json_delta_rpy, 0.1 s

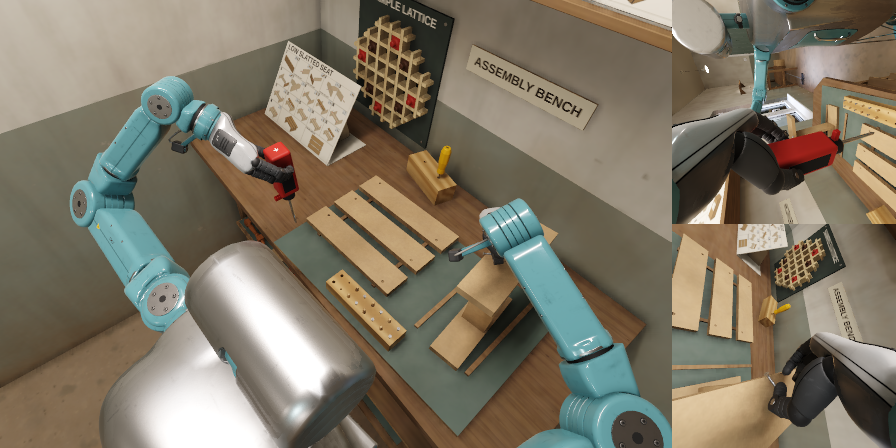R 572 -78 329, 21 -27 -94, 79 62 0, 6, tips 17 32 106, 18 62 108, 6 43 74. L 358 309 452, 76 -21 -61, 27 96 0, 36, tips 17 -21 124, 23 -72 126, 7 -72 125. Base. Camera 22 -173 959, 46 45 -77, 70 -72 0

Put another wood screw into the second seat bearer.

{"right": {"position": {"x": 0.0, "y": 0.0, "z": -6.0}, "grip": 0.07}, "left": {"grip": 0.21}}
